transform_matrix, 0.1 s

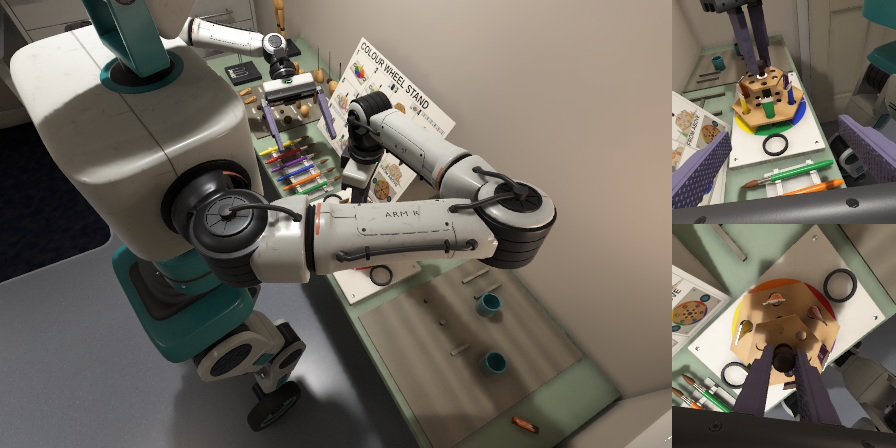R 359 -133 142, 0 0 -100, -88 -48 0, 25. L 384 97 165, -25 -85 -47, -96 29 0, 128. Base. Camera -13 -482 787, 38 44 -82, 77 -63 2
right matrix: 0.475 -0.880 0.002 0.359 -0.880 -0.475 0.003 -0.133 -0.002 -0.003 -1.000 0.142; gripper: 0.025
left matrix: -0.137 -0.958 -0.251 0.384 -0.448 0.285 -0.847 0.097 0.883 -0.003 -0.469 0.165; gripper: 0.128
base: 0.000 0.000 0.000

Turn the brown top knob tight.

right matrix: 0.142 -0.990 0.003 0.359 -0.990 -0.142 0.001 -0.133 -0.001 -0.003 -1.000 0.143; gripper: 0.014
left matrix: -0.137 -0.958 -0.250 0.384 -0.449 0.285 -0.847 0.097 0.883 -0.004 -0.469 0.165
